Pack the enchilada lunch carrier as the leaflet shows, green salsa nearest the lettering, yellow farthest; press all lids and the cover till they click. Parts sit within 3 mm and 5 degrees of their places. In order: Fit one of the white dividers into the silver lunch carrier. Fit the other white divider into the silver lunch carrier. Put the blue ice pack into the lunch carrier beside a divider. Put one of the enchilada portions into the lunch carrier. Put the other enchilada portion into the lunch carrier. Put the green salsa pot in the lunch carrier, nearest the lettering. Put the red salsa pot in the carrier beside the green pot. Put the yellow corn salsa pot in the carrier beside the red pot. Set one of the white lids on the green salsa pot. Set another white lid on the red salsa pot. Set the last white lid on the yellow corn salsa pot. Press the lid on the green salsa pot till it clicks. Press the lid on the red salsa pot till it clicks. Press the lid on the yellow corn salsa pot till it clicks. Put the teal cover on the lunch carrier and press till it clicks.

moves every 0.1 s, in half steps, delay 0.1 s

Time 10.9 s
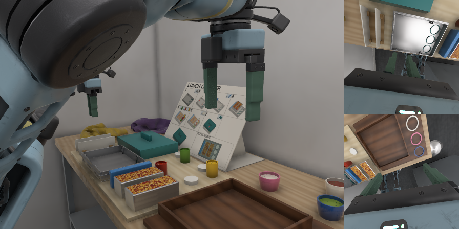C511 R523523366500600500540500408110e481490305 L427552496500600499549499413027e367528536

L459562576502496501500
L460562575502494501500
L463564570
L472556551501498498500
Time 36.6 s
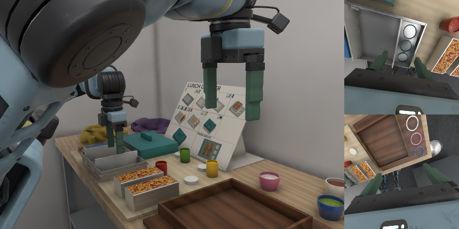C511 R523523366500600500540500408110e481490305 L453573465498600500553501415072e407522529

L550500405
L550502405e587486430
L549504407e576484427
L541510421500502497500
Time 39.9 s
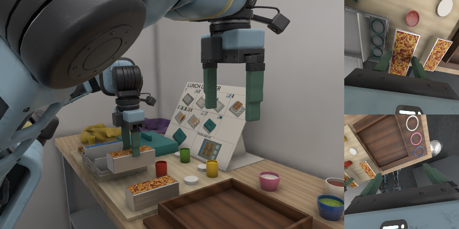C511 R523523366500600500540500408110e481490305 L466568448500600500553500415056e427517515

L448492584
L448494584e409512552
L448494584
L448494584
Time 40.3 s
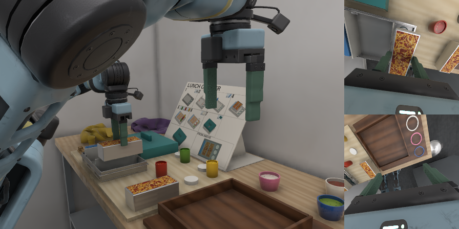C511 R523523366500600500540500408110e481490305 L455566467500600500553500415056e408520528

L448494584
L448496584
L455500571
L468504551
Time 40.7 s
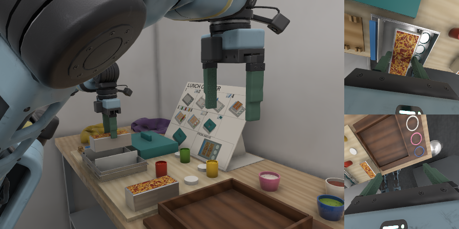C511 R523523366500600500540500408110e481490305 L443565485500600500553500415056e387526536

L481506529
L494504511
hold
hold
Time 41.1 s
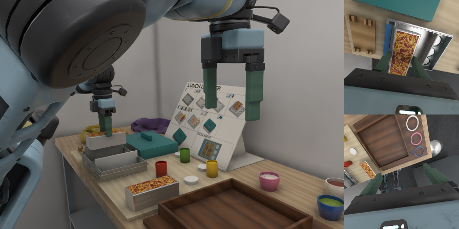C511 R523523366500600500540500408110e481490305 L438566493499600500553500415056e378529537

hold
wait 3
L501506498
L501516498
L500526500e496500499
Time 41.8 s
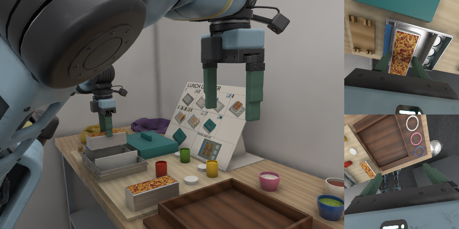C511 R523523366500600500540500408110e481490305 L439567493499600500553500415056e378529537

L500530500e496502499
L500532500
L500532500
L500524500
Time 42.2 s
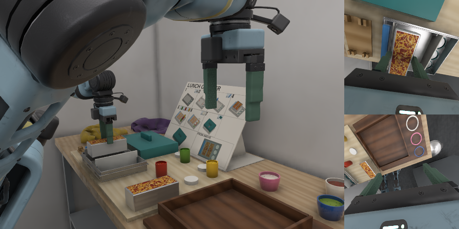C511 R523524366500600500540500408110e481490305 L439574493499600500553500415056e377531537

L498518499
hold
L500502500
hold
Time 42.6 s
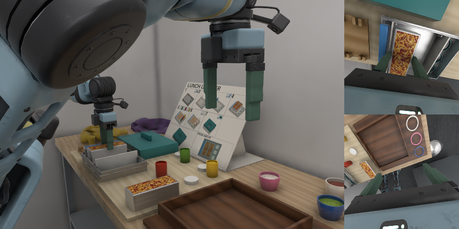C511 R523523366500600500540500408110e481490305 L439578493499600500553500415056e377533537

L500498500
L500498500500500500510
L500498500500500500504
L500498497
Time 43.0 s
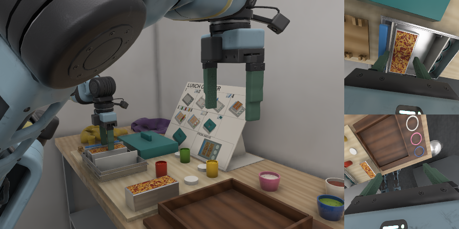C511 R523523366500600500540500408110e481490305 L439578493499600500553500415065e377533537

L507486483
L518474466
L533478442
L544488420
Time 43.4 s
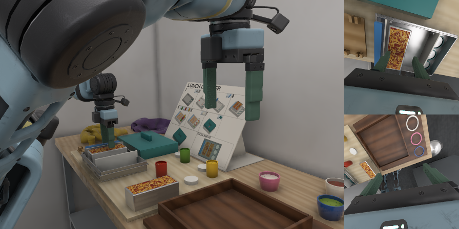C511 R523523366500600500540500408110e481490305 L441574487499600500553500415060e381531537

L549496410e606468471
L550498408e604468463
L549498410e603476454
L546500410e597482450
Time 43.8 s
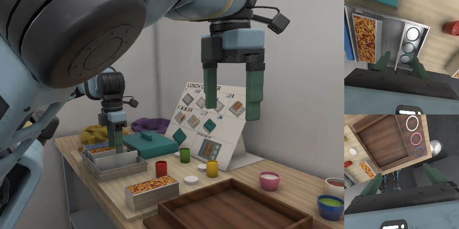C511 R523523366500600500540500408110e481490305 L452573468499600500553501415060e404524531

L548502411e590480442
L548500411
L549498410
L549500410
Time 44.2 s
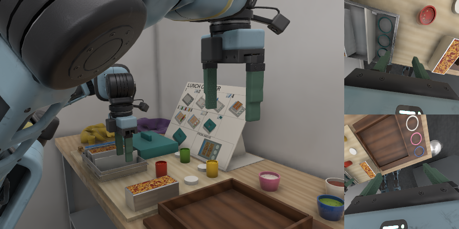C511 R523523366500600500540500408110e481490306 L463573448499600500553501415060e425520518

L548500411
L548500411e561492421
L548504411e554490416
L544506416e549498417
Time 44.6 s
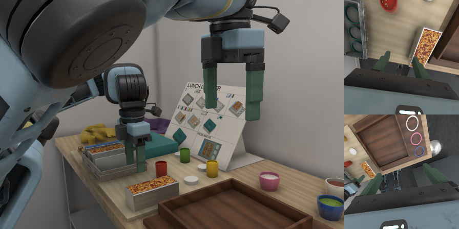C511 R523523366500600500540500408110e481490305 L474573428499600500553501415060e441518500

L535512436
L522516459
L510512483
hold
